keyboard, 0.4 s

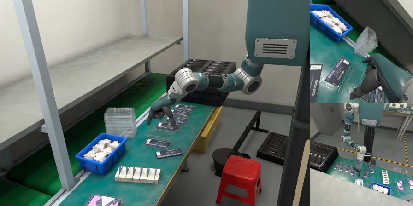R -6 542 960, 0 100 0, -93 0 37, 71, tips 15 -12 123, 16 104 124, 6 43 75, -10 40 68, -22 39 60. Base. Camera 598, -2 42 91, 100 6 0

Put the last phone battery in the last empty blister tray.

> d7 r11 s18 q4 x26 thumb 0 16 -6 index -1 -13 1
